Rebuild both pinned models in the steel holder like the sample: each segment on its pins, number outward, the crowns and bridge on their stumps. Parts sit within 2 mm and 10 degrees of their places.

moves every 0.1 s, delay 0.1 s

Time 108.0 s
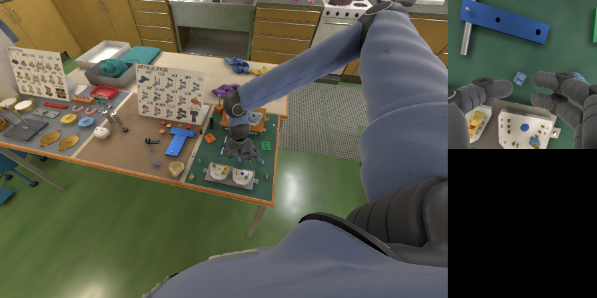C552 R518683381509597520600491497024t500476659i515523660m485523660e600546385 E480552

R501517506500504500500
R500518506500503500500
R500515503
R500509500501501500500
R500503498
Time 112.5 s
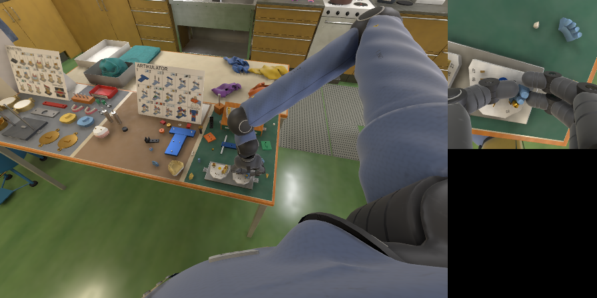C552 R527684360513597518599486499006t500484658i515509659m485516660e599547386 E480552

Ri500499500m500495498
hold
R500499499
hold
hold
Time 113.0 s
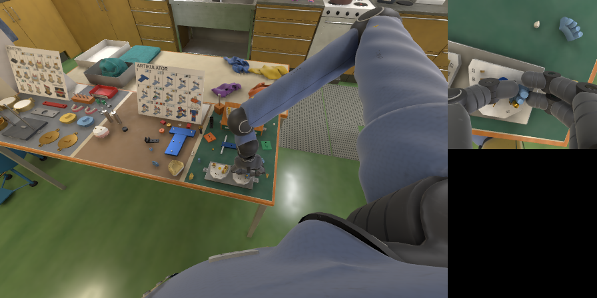C552 R528684360513597518599487499006t500483658i515508659m485515660e599548386 E480552

R499500499
R499502499
R499502499
R500501499
hold
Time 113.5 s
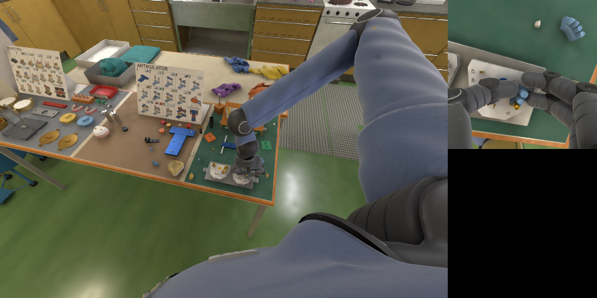C552 R527685360513597518599486499006t500483658i515508659m485515660e599549386 E480552

hold
Rt500502499m500497498
Rt500501500m500499500
Rt500499500i500501500m500501500
Rt500498500i500503500m500502500
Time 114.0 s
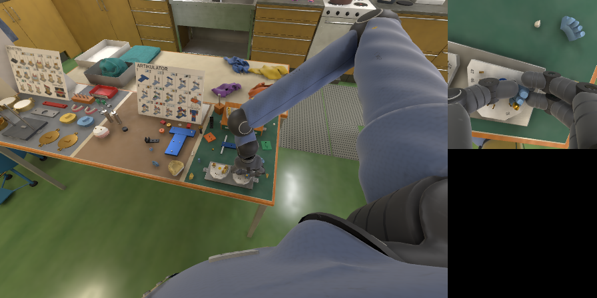C552 R528685360513597518599487499006t500483659i515508659m485516660e599549386 E480552

Rt500496500i500504500m500504500
Rt500495500i500505500m500505500
Rt500495501i500509501
Rt500496501i500508501m500501500
Rt500496501
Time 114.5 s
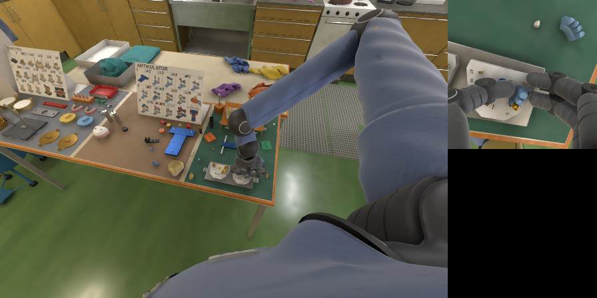C552 R528685360513598518599487499018t500479658i515517660m485521660e599549386 E480552

hold
R498498498i500501500
R498492498t500496501i500501500
R498484499t500500501i500499500
R499477499t500503500i500499500m500499500
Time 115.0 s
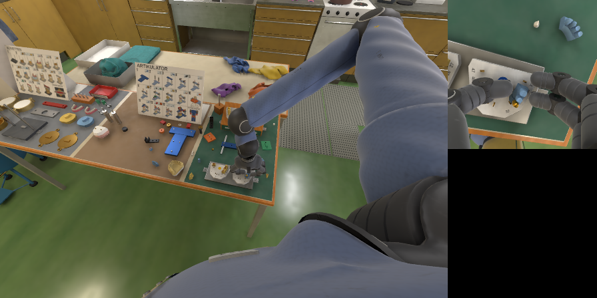C552 R527682360513598518599487499022t500476659i515519660m485520660e600547386 E480552

R499472499e506479497
R499470499
R499470500t500501500
R500471498
R499469499i500501500
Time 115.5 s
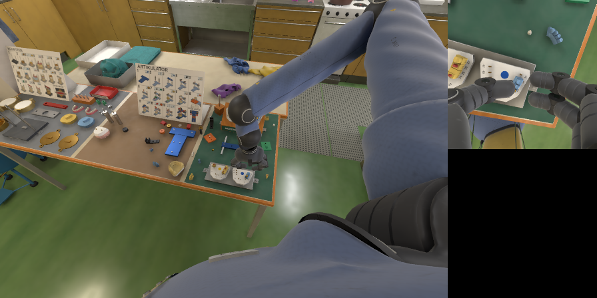C552 R527668360513597518599487499017t500479659i515519660m485519660e602536384 E480552

R500467501500502500500e509475493
R501466505500507499500e511474491
R503471514500516499500e514480490
R506480523499526500500e515484490
R508488531499534500500e509476492
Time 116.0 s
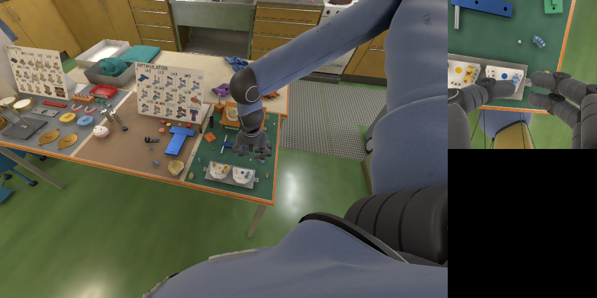C552 R529652366516598515596487476018t500479659i515519660m485519660e607523380 E480552

R509497536499539500500e507485493
R509499537500541500500e511498494
R510498537500541500500e514505495
R510499537500541500500e513507495
R510499536501541500500e511509496
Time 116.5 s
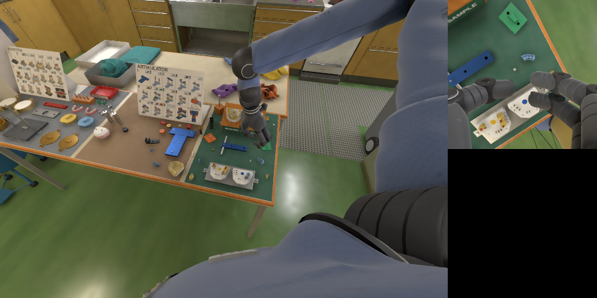C552 R535652386521598498553487416018t500479659i515519660m485519660e612520377 E480552

R509498536501541500500e510510497
R507498537501541500500e509509497
R507500536501541500500e508511498
R507498536501541500500e508512498
R507498537501541500500e507511498
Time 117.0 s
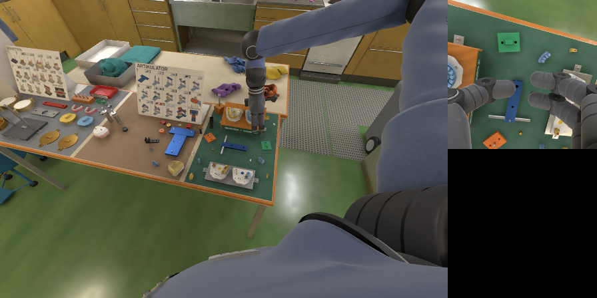C552 R539652406514598484477488403018t500479659i515519660m485519660e616525376 E480552

R508499536501541500500e507513499
R507498537501542500500e506512499
R507498537502542500500
R507500537501541499500
R506497538501541499500
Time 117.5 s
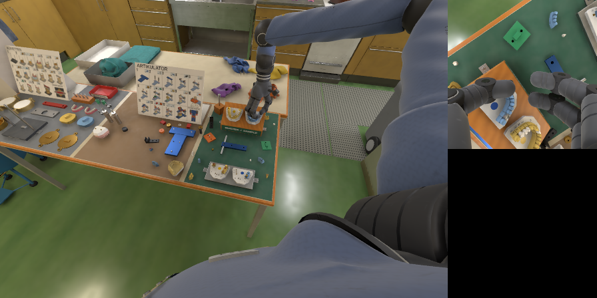C552 R543651427499598480415489449018t500479659i515519660m485519660e619531375 E480552

R505499538501541499500e501512501
R506499538502541499500e501511501
R506498539502541500500e501513502
R506498539501541500500e499513502
R506499539501542499500e496514503
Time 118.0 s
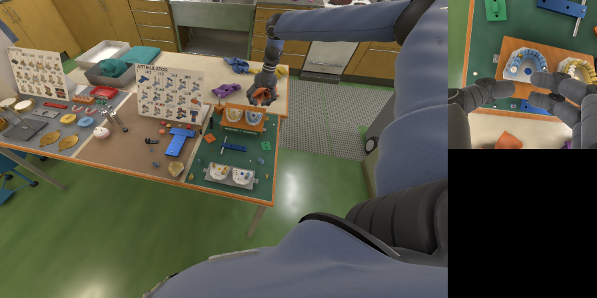C552 R546653449487598486404490525018t500479659i515519660m485519660e619537376 E480552

R506499539501542499500e495515504
R506497539501540500500e493512505
R506503536501537499500
R505516529502530499500
R503530520502522499500
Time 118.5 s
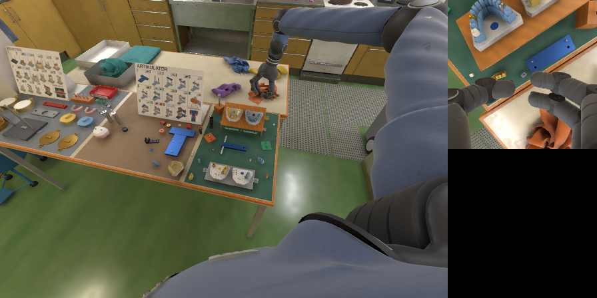C552 R549655470482598497443492582018t500479659i515520660m485519660e615544378 E480552

R502546510501512500500
R499553502e489529506
R499545498e491527504
R499529497e494523502
R500513497
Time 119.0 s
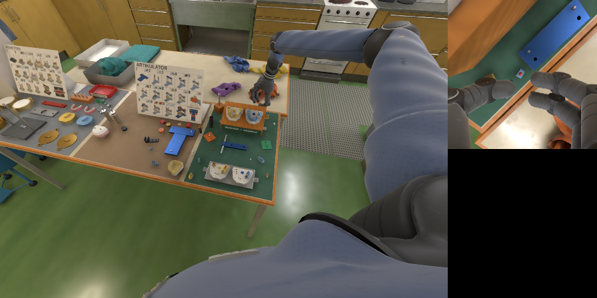C552 R550678473482598499452492587018t500479659i515520660m485519660e611557380 E480552

R499505497
R498498499501500500500
R499498498
R499500498
R496505498
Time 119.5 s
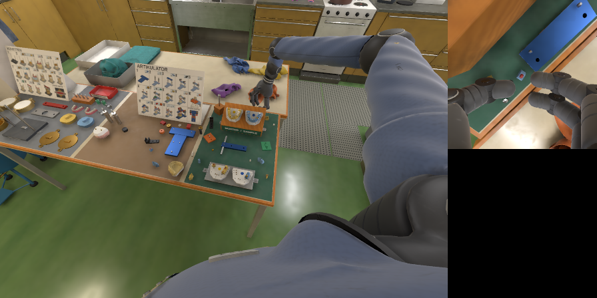C552 R550680473482598500452491587018t500479659i515520660m485519660e612558380 E480552

R492511496
R491516496500501500500
R492517496
R494513497
R497509498
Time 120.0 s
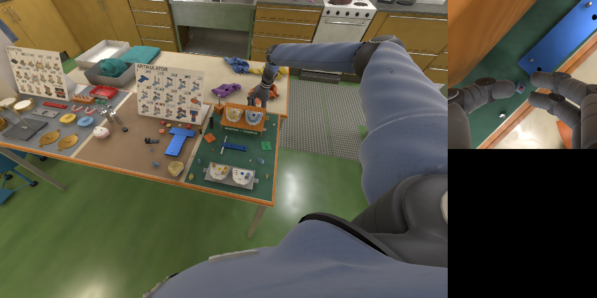C552 R546688472482598500453492588018t500479659i515520660m485519660e609563381 E480552

R499503498
hold
hold
Rt500504500i500496500m500496500
Rt500505500i500495500m500495500
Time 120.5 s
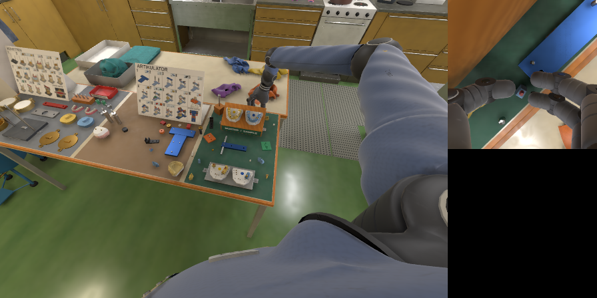C552 R546690472482598500453491588016t500480659i515519660m485518660e609564381 E480552

Rt500505500i500495500m500495500
Rt500504500i500495500m500495500
Rt500503500i500495500m500495500
Rt500504500i500495500m500495500
Rt500504500i500495500m500495500
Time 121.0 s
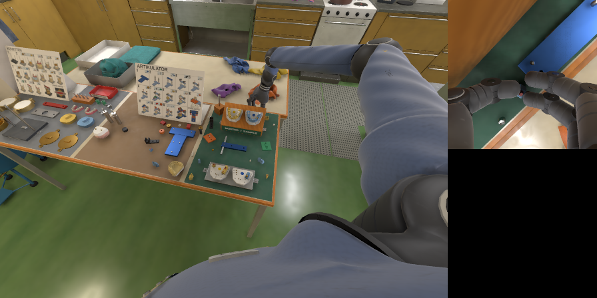C552 R546690472482598500453491588003t500486659i515511660m485512661e609564381 E480552

Rt500500499i500500499m500499499
Rt500502497i500500499m500497497
Ri500500499
Rt500504498i500498499m500496498
hold
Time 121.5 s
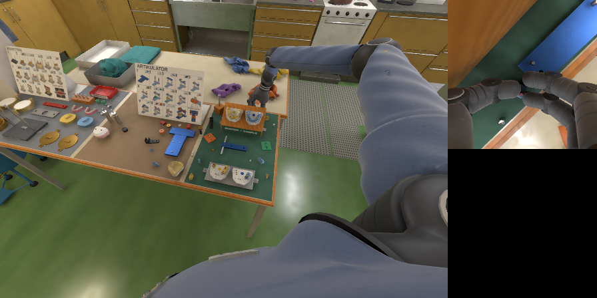C552 R546690472482598500453491588002t500486659i515509659m485512660e609564381 E480552

Ri500499500
Rt500503498
hold
hold
hold
